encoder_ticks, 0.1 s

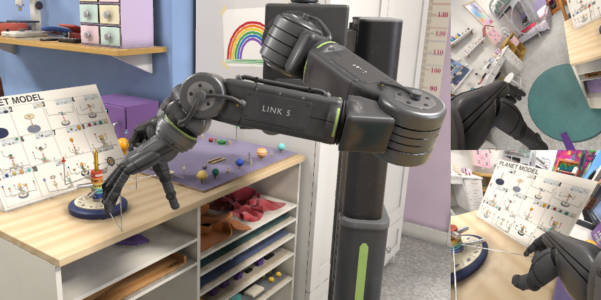R joints 6 33 -22 119 18 -67 64, 488 -166 106, 14 43 -89, 94 -33 -1, 25, tips 12 13 104, 13 65 106, 5 36 62, -8 34 56, -18 33 50. L joints 115 134 -113 134 66 -62 14, 287 471 216, 0 0 -100, -99 -17 0, 81, tips 13 10 103, 18 -89 104, 3 -90 105, -11 -90 102, -24 -88 86. Torso joints 810. Base. Camera 57 1223 525, 13 -95 -27, -99 -14 2
2116,2427,1796,3405,2252,1282,2778,25,12,13,104,13,65,106,5,36,62,-8,34,56,-18,33,50,3353,3576,763,3575,2802,1341,2202,81,13,10,103,18,-89,104,3,-90,105,-11,-90,102,-24,-88,86,810,0,0,2048

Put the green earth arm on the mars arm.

1990,2498,1901,3455,2242,1313,2851,25,12,14,105,13,65,106,5,37,62,-8,34,55,-17,33,50,3353,3576,763,3575,2800,1341,2203,81,13,10,103,18,-89,104,3,-90,105,-11,-90,102,-24,-88,86,810,0,0,2048
